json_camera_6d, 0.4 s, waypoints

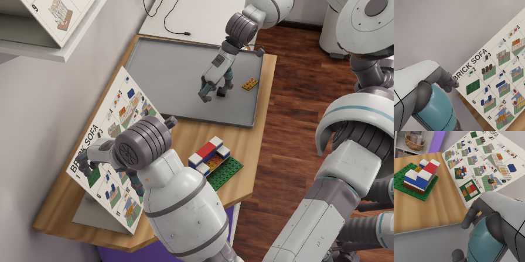R 66 -121 1586, 0 68 73, -80 44 -41, 28, tips 24 25 134, 25 91 135, 9 54 92. L -193 112 1076, -1 66 75, 87 37 -32, 119, tips 21 14 152, 30 -130 154, 6 -130 154. Base. Camera 1183, 1 -66 -75
{"right": {"position": [0.066, -0.121, 1.586], "rotation": [0.604, 0.584, -0.542, -0.797, 0.440, -0.415], "gripper": 0.028, "thumb": [0.024, 0.025, 0.134], "index": [0.025, 0.091, 0.135], "middle": [0.009, 0.054, 0.092]}, "left": {"position": [-0.193, 0.112, 1.076], "rotation": [0.486, -0.653, 0.580, 0.874, 0.367, -0.318], "gripper": 0.119, "thumb": [0.021, 0.014, 0.152], "index": [0.030, -0.130, 0.154], "middle": [0.006, -0.130, 0.154]}, "base": [0.000, 0.000, 0.000]}

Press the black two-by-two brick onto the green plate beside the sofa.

{"right": {"position": [0.086, -0.162, 1.658], "rotation": [0.892, 0.333, -0.306, -0.452, 0.664, -0.595], "gripper": 0.028, "thumb": [0.024, 0.025, 0.134], "index": [0.025, 0.091, 0.135], "middle": [0.009, 0.055, 0.092]}, "left": {"position": [-0.193, 0.112, 1.076], "rotation": [0.486, -0.653, 0.581, 0.874, 0.366, -0.319], "gripper": 0.119, "thumb": [0.021, 0.014, 0.152], "index": [0.030, -0.130, 0.154], "middle": [0.006, -0.130, 0.154]}, "base": [0.000, 0.000, 0.000]}
